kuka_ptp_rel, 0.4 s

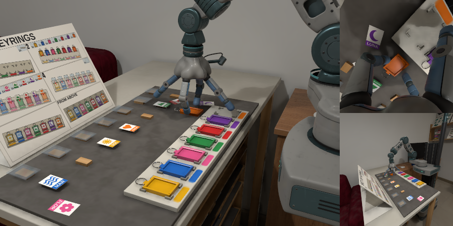R joints 73 -70 29 107 0 45 -93, 490 -181 874, -1 0 -100, 0 100 0, 51, tips 0 -35 158, 124 0 138, 0 35 157, -124 0 138. Torso joints 591. Camera 106 743 1276, 41 -82 -39, -89 -45 0

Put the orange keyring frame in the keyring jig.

PTP_REL {A1 -0.07, A2 0.03, A3 0.37, A4 0.06, A5 0.01, A6 -0.43, A7 0.04}
GRIP(49.0)
SET_thumb({thumb_x 0.0, thumb_y 2.8, thumb_z 0.1})
SET_middle({middle_x 0.0, middle_y -2.2, middle_z -0.3})
